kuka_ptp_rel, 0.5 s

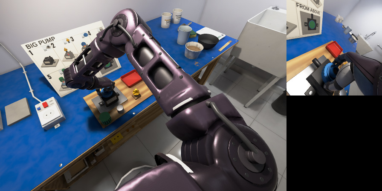R joints 103 11 -135 83 88 -81 147, 539 -128 95, 0 0 -100, 22 -98 0, 53, tips 12 7 105, 20 72 106, 5 72 106, -8 34 56, -18 33 50. Torso joints 627. Base. Camera 111 -46 579, 48 -36 -80, -60 -80 0

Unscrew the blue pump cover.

PTP_REL {A1 1.83, A2 2.24, A3 -1.41, A4 7.12, A5 -8.09, A6 4.98, A7 -4.38}
GRIP(34.0)
SET_thumb({thumb_x 3.8, thumb_y 45.7, thumb_z -17.0})
SET_index({index_x -2.1, index_y -26.9, index_z -6.0})
SET_middle({middle_x 0.0, middle_y -25.0, middle_z -8.3})
SET_ring({ring_x 0.0, ring_y 0.1, ring_z -3.1})
SET_little({little_x 0.6, little_y 1.0, little_z -3.4})
